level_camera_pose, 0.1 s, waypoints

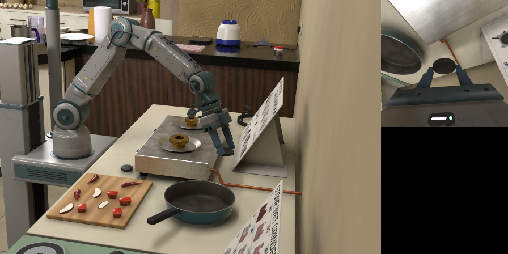R 140 583 1504, 38 89 -26, 56 0 83, 56. Base. Camera 719, 1 32 95, 100 -4 0
R535646626538589474556500583056 B500500500

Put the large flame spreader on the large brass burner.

R518641640538589475555500583047
